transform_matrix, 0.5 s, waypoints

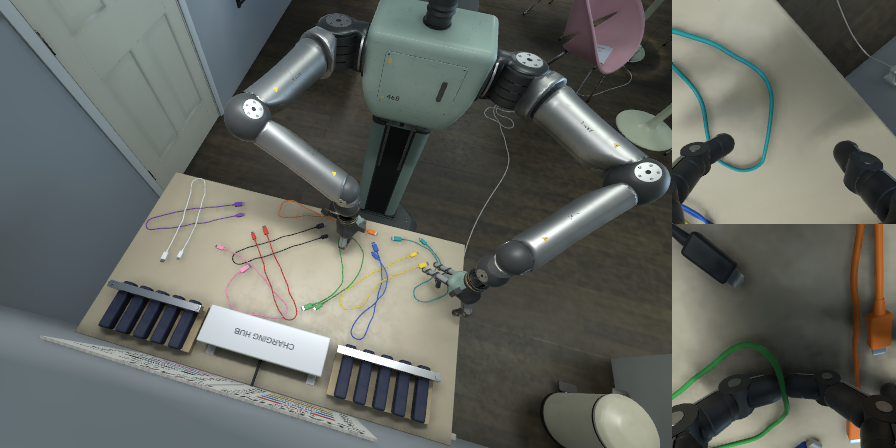R 404 -80 7, -2 10 -99, -98 18 4, 0, tips 0 -9 130, 23 86 140, 0 6 131, -23 80 144. L 535 257 53, 6 -10 -99, 76 65 -2, 73, tips 0 46 145, 23 -102 130, 0 -44 147, -23 -102 129. Base. Camera 858 -48 966, -46 -8 -89, -26 96 5
right matrix: -0.179 -0.984 -0.020 0.404 -0.979 0.176 0.104 -0.080 -0.099 0.038 -0.994 0.007; gripper: 0.000; thumb: 0.000 -0.009 0.130; index: 0.023 0.086 0.140; middle: 0.000 0.006 0.131; ring: -0.023 0.080 0.144
left matrix: -0.651 0.757 0.061 0.535 0.750 0.653 -0.101 0.257 -0.116 -0.020 -0.993 0.053; gripper: 0.073; thumb: 0.000 0.046 0.145; index: 0.023 -0.102 0.130; middle: 0.000 -0.044 0.147; ring: -0.023 -0.102 0.129
base: 0.000 0.000 0.000

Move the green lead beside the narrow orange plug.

right matrix: -0.177 -0.984 0.011 0.404 -0.979 0.177 0.101 -0.080 -0.101 0.007 -0.995 0.004; gripper: 0.068; thumb: 0.000 -0.045 0.144; index: 0.023 0.098 0.133; middle: 0.000 0.044 0.146; ring: -0.023 0.097 0.134
left matrix: -0.651 0.757 0.062 0.534 0.750 0.653 -0.100 0.257 -0.116 -0.018 -0.993 0.053; index: 0.023 -0.104 0.128; ring: -0.023 -0.103 0.129
